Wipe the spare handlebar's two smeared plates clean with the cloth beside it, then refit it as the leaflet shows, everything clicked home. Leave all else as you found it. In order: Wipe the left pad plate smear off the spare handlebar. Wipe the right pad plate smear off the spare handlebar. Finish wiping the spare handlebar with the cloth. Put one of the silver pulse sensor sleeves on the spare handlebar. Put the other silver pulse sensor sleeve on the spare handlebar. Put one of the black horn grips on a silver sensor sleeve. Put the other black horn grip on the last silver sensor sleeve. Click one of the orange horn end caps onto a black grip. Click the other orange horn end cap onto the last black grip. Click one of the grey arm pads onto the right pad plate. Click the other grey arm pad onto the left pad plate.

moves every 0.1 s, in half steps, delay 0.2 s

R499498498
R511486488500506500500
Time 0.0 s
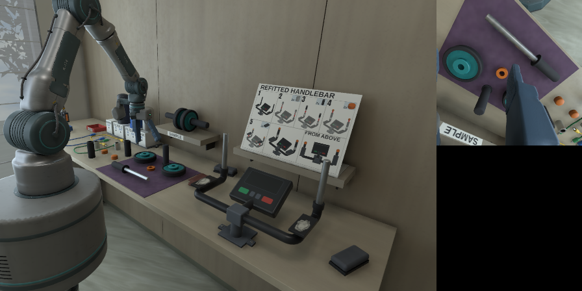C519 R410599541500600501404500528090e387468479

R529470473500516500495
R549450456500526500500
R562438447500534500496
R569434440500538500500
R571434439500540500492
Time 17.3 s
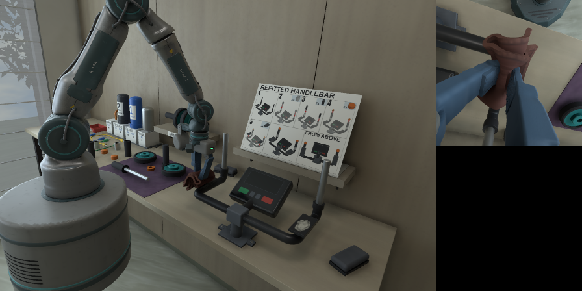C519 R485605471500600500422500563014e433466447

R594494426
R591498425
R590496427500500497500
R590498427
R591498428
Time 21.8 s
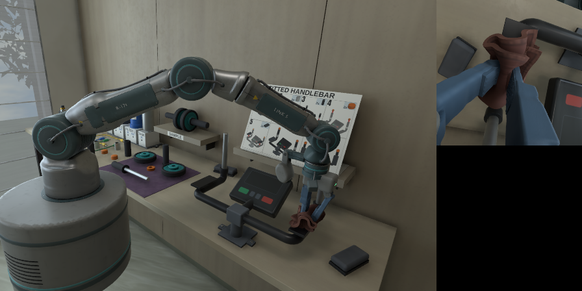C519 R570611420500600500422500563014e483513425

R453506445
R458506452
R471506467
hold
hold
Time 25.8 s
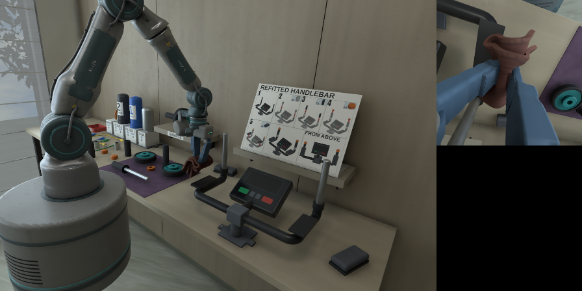C519 R480601494500600499422500563014e429467458

R481546603
R496554599
R516560593
R534566586
R541572572
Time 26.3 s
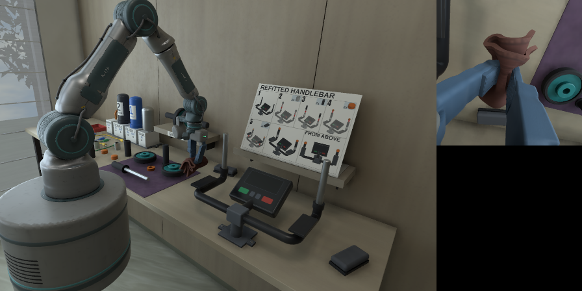C519 R478616522499600499422500563014e436478476

R540578558
R525580534
R511578514
R501562502
R502542499
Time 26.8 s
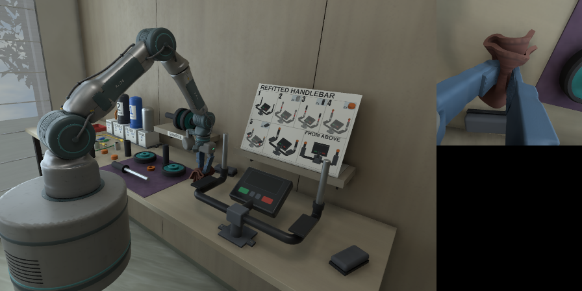C519 R485634532499600500422499563014e446495490

R500520497
hold
hold
R497500500
hold
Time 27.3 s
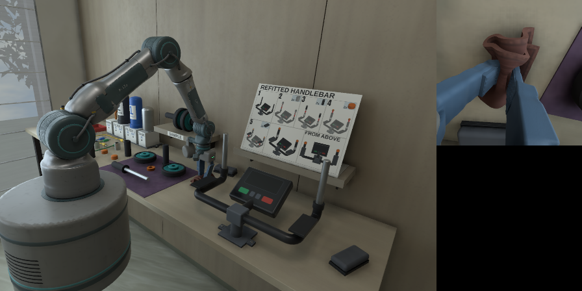C519 R485639532500600501422499563014e448499492

R499500498499500498513
hold
hold
hold
R494498499500502500523
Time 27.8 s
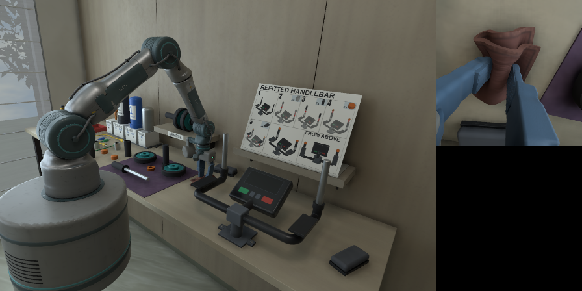C519 R485640532500600500422500563027e448499492

R485496507
R482486512
R483460511
R485434507503498500500
R472420513506496501500
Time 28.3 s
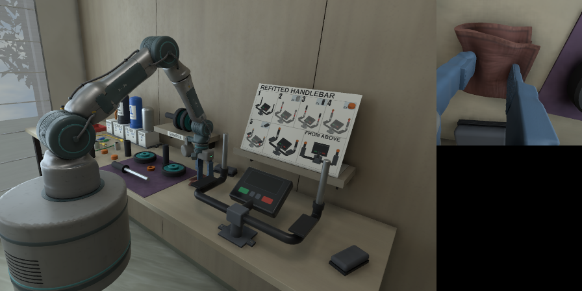C519 R483635534500600500423500563050e446497492

R448424522508496501500
R420444534513494500500
R400460541517490499500
R389468543520488500500
R390468543522488499500
